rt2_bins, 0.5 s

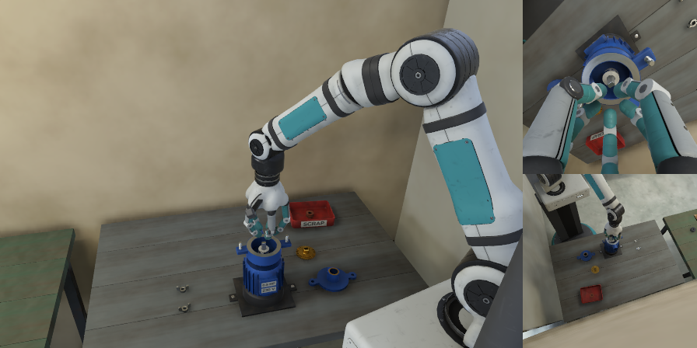R 536 186 224, 0 0 -100, 98 -21 0, 25, tips 0 -20 146, 20 -6 147, 12 17 147, -12 17 147, -20 -6 147. Base. Camera -203 558 890, 77 -37 -52, -43 -90 1

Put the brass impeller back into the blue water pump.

0 167 46 129 128 128 128 202 128 128 128 128 128 128 128 128 128 128 128 128 128 128 128 128 128 128
